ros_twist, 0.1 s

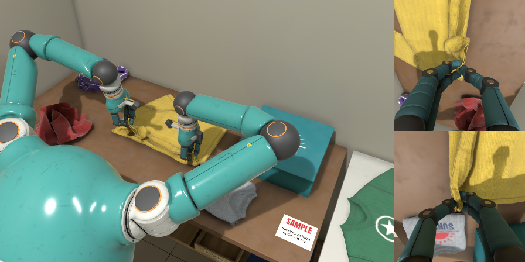R 424 -138 43, 10 0 -100, 100 0 10, 0, tips 0 -9 146, 12 4 148, -12 5 147. L 415 108 96, 23 0 -97, -97 1 -23, 0, tips 0 7 146, 12 -5 147, -12 -3 148. Base. Camera -275 -545 897, 64 35 -68, 48 -88 0

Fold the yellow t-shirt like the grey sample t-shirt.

right_twist: {linear: {x: -0.024, y: 0.001, z: 0.013}, angular: {x: 0.00, y: 0.00, z: 0.00}}
right_gripper: {position: 0.000}
right_thumb: {thumb_x: 0.000, thumb_y: 0.000, thumb_z: 0.000}
right_index: {index_x: 0.000, index_y: 0.000, index_z: 0.000}
right_middle: {middle_x: 0.000, middle_y: 0.000, middle_z: 0.000}
left_twist: {linear: {x: -0.030, y: 0.013, z: 0.046}, angular: {x: 0.03, y: 0.12, z: 0.00}}
left_gripper: {position: 0.000}
left_thumb: {thumb_x: 0.000, thumb_y: 0.000, thumb_z: 0.000}
left_index: {index_x: 0.000, index_y: 0.000, index_z: 0.000}
left_middle: {middle_x: 0.000, middle_y: 0.000, middle_z: 0.000}
cmd_vel: {linear: {x: 0.000, y: 0.000}, angular: {z: 0.00}}
